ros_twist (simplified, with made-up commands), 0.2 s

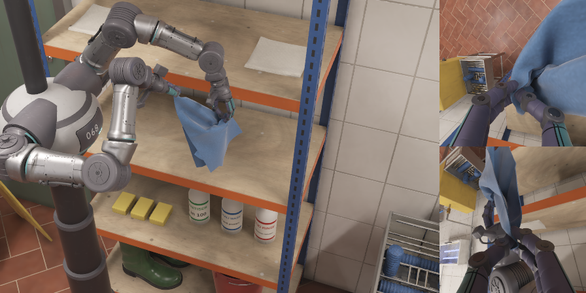R 310 89 1516, 34 65 -68, -89 45 0, 0, tips 0 -2 97, 8 2 98, -8 -1 97. L 410 170 1407, 25 -5 -97, -96 11 -26, 0, tips 0 7 96, 8 0 97, -8 -2 98. Camera 796 -934 2342, -26 70 -66, 94 35 1

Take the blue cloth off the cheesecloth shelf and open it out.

right_twist: {linear: {x: 0.000, y: 0.000, z: 0.000}, angular: {x: 0.00, y: 0.00, z: 0.00}}
right_gripper: {position: 0.001}
right_thumb: {thumb_x: 0.000, thumb_y: 0.000, thumb_z: 0.000}
right_index: {index_x: 0.000, index_y: 0.000, index_z: 0.000}
right_middle: {middle_x: 0.000, middle_y: 0.000, middle_z: 0.000}
left_twist: {linear: {x: 0.000, y: 0.000, z: 0.000}, angular: {x: 0.00, y: 0.00, z: 0.00}}
left_gripper: {position: 0.001}
left_thumb: {thumb_x: 0.000, thumb_y: 0.000, thumb_z: 0.000}
left_index: {index_x: 0.000, index_y: 0.000, index_z: 0.000}
left_middle: {middle_x: 0.000, middle_y: 0.000, middle_z: 0.000}
